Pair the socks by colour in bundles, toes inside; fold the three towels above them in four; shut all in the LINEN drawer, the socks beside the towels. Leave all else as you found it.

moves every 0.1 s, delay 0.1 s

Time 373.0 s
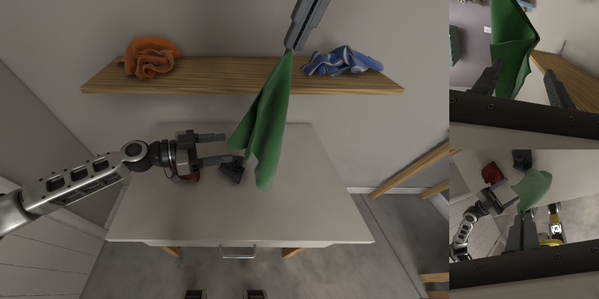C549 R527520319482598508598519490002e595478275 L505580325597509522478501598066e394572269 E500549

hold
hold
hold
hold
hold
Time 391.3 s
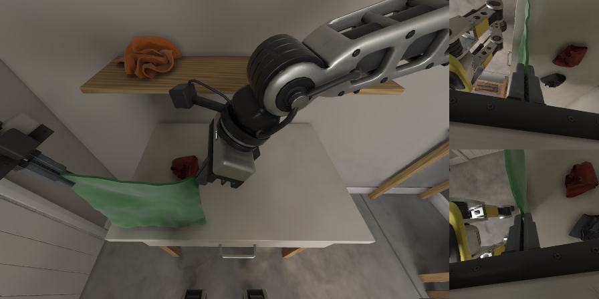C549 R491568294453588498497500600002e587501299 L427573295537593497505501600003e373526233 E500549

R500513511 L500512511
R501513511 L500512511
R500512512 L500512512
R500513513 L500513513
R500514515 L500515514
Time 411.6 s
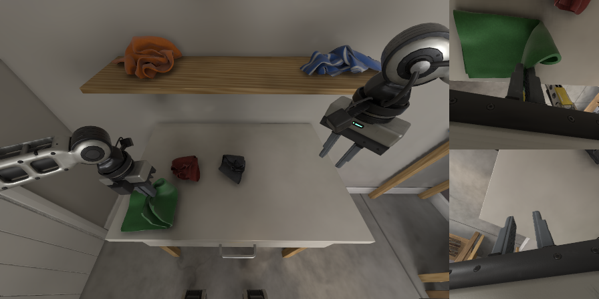C549 R564575311500600500437500578027e622510269 L448613308522598499598478497006e380548265 E500549

L484503499500501496500
L486506499500501496500
L487508500500501496500
L488509500500501496500
L489510500500500496500
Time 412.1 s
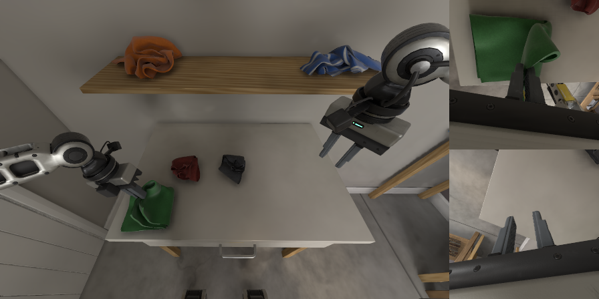C549 R564575311500600500437500578027e622510269 L440616307529596498596471495006e377545258 E500549

L489510499500500496500
L489510499500501496500
L489509500500501496500
L489509499500500496500
L491511499500500496500
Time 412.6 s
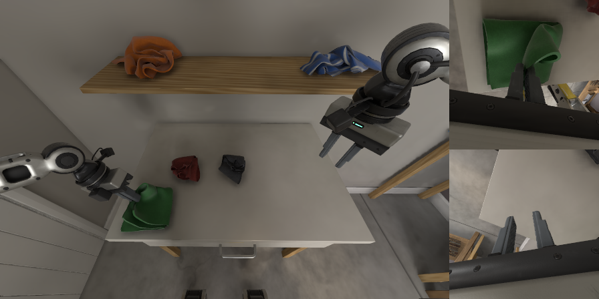C549 R564575311500600500437500578027e622510269 L433622307536593498593464495006e376544254 E500549

L493513500499501496500
L495513500499501496500
L495512500500501496500
L494512499500501496500
L494512499500501497500
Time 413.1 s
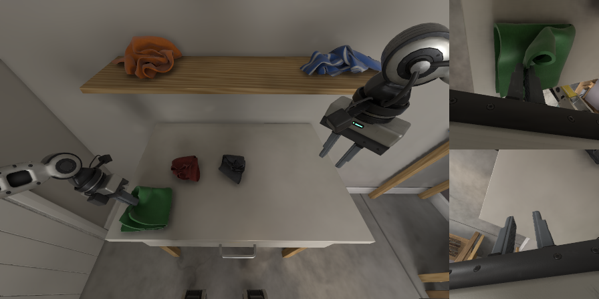C549 R564575311500600500437500578027e622510269 L430629307543590496590457494006e376545253 E500549

L496507500500500498500
L499502500
hold
hold
L500500500500500500528
hold
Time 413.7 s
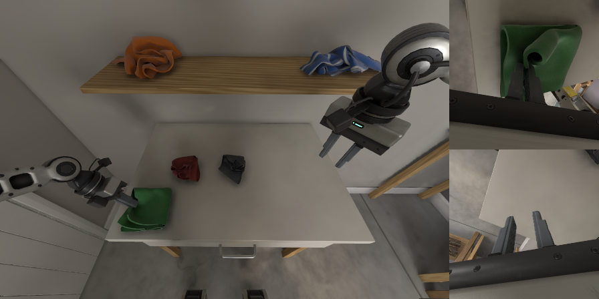C549 R564575311500600500437500578027e622510269 L428631307545589496589455494006e376546253 E500549

hold
hold
hold
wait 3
L496495500
L493490500
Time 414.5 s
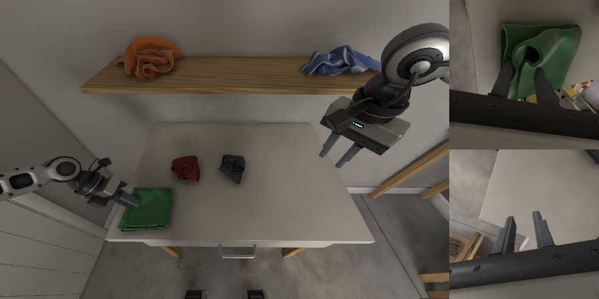C549 R564575311500600500437500578027e622510269 L428631307545589496589455494034e376546253 E500549

L491488500500501500500
L491488500
L491488500
L492487500501500501500
L494483501502500504500
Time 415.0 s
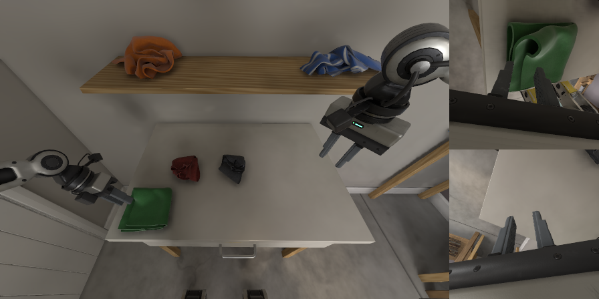C549 R564575311500600500437500578027e622510269 L424625307545589496589455493034e375542250 E500549

L497479501503500507500
L498476501504499508500
L498476501505499509500
L498476502505500509500
L498478502504500508500
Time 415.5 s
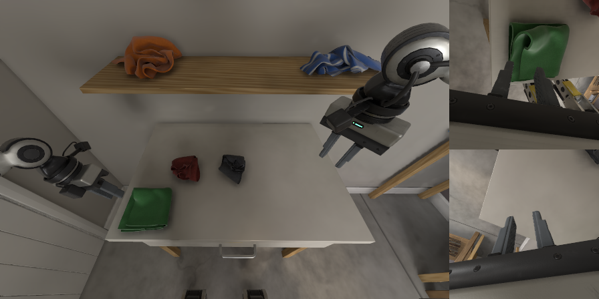C549 R564575311500600500437500578027e622510269 L422613307534594503594467491034e373536245 E500549

L499486501
hold
L500500500500500500500
hold
R500499501501499500540 L502498501500500500540
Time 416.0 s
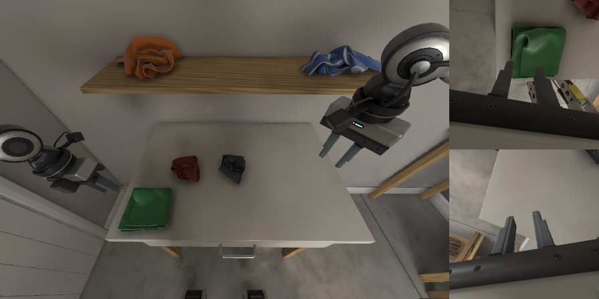C549 R564575311500600500437500578027e622510269 L421607308527596506596474490034e373534244 E500549

R502491504502497499540 L512483506501502501540
R505483508502496498540 L524468510503505503540
R506480510502495497531 L529462512504506504526
R506479510503494497500 L529461513503505503500e505505527
R505479510503494497500 L528461513503505503500
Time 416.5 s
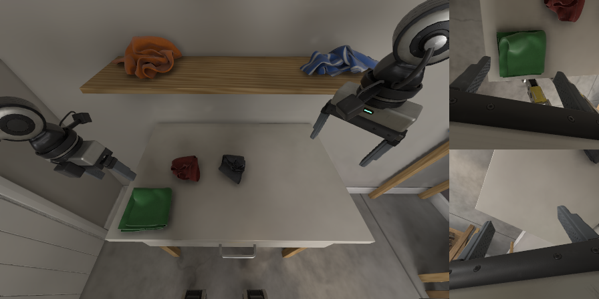C549 R566567314503600504432499573098e622508269 L431593312523597509596479482100e374536249 E500549

R506479510503494497500 L528461513503506503500
R506480510503494497500 L528462513503506503500
R506480510502494497500 L529461513503505503500
R505479510502494497500e497490499 L529461513503505502500
R505479510503495498500e497490498 L528462513504506502500
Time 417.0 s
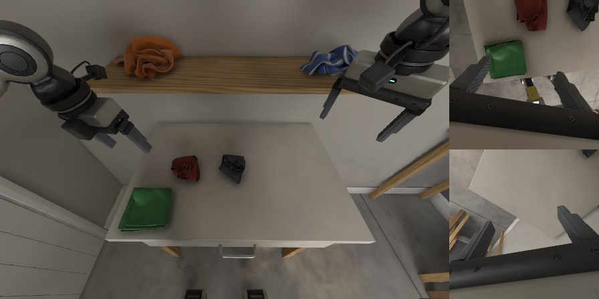C549 R569556320507599510424500564098e621505268 L447571319518598513595486471100e380537269 E500549

R506480509503495498500 L528462512504506503500
R506480510503494497500 L530462512503505503500
R507481513503494497500 L534469513504505502500
R508483516504494497500e498498502 L537478514505505501500e528481528
R508483517504495498500e497495501 L539481514506505500500e528477523
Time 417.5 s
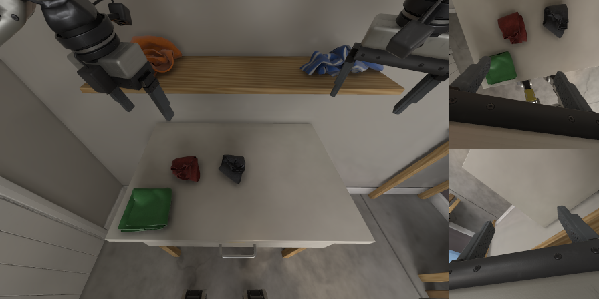C549 R573545326511598516417500556098e619501268 L464552326515597518592493461100e395531290 E500549

R509484517504495498500 L540480514506505500500e530480522
R508483516504494497500 L539481514505505500500e533484521
R508483516504494497500 L539481514505505500500e535485519
R509483517504495498500 L539480513506505500500e535484516
R509484518504495498500 L540482514506505500500
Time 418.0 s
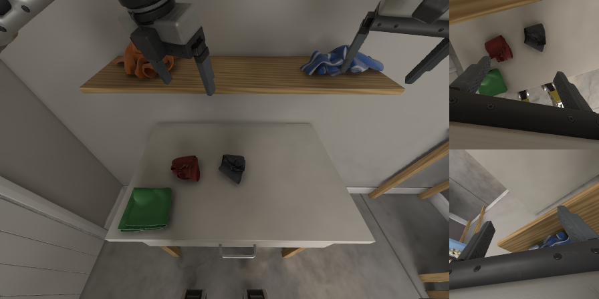C549 R577535335513596525411500546098e617498269 L486541334517595526588498452100e412520302 E500549

R509488523504494498500 L541488521506505498500
R511492529503494499500 L542493528507505496500
R512493531502495499500 L542496531508505495500
R511493531502495499500 L542496531508506494500
R511493530503494499500 L542496531507506494500
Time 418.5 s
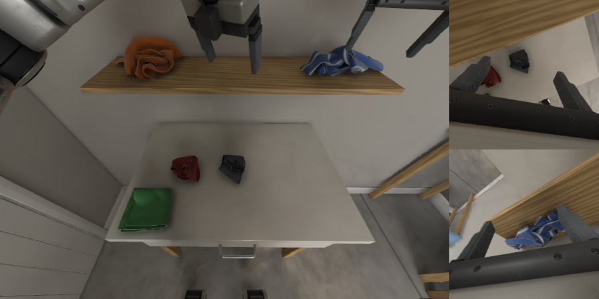C549 R583529350512594531407500537098e614497273 L510536348524590536582500443100e431516308 E500549

R511493530503494499500 L542496531507506494500
R511493531502495499500 L542496531508506495500
R511494529502495499500 L539496529507505495500
R506496517 L523498518505503496500
R502498505 L507499506
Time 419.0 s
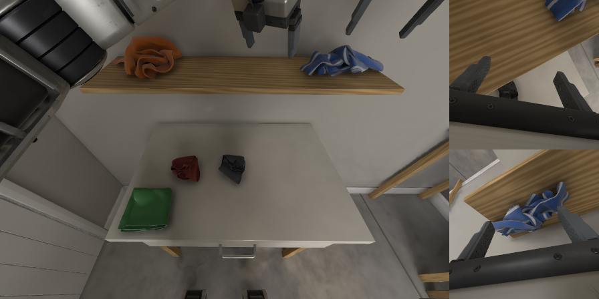C549 R589526366510593536404500527098e608497281 L532534363536583543576500435100e451516310 E500549

hold
hold
R501501500500500500460
R501501500500500500460
R500500500500500500460
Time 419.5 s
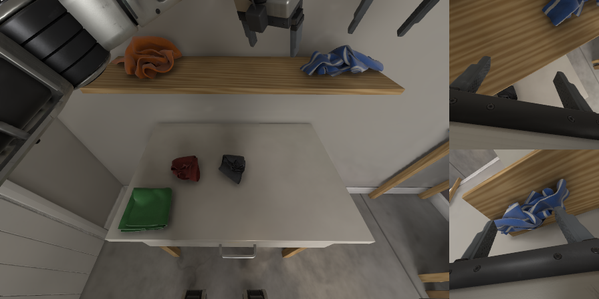C549 R589526366510593536404500527075e607497282 L532534364537582544576500435100e452516310 E500549

R499500500500500500473
hold
R500500500
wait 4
R500504501501507500508e497496500 L491503493497495501478
R500508503501515500500 L482505487493490502500
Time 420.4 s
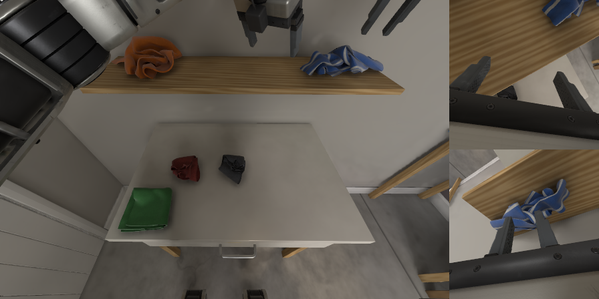C549 R589526366510593536404500527033e607497282 L532534364537582544576500435100e452517310 E500549

R499508503501517500500 L477505485492489503500
R500509503501517500500 L477505485493489503500
R501510503500517500500 L479506484493489503500
R501510503500517500500 L479506484492489502500
R500510503501517500500 L478506485492489502500
